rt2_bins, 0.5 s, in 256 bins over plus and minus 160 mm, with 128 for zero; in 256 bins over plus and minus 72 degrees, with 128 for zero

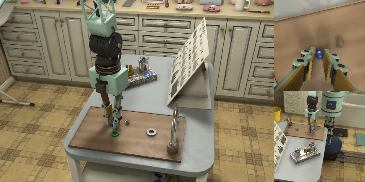R 677 -152 33, 0 1 -100, -32 -95 -1, 20. Base. Camera -140 -466 765, 80 21 -56, 23 -97 -3

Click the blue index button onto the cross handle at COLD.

0 136 128 146 128 128 128 255 128 128 128
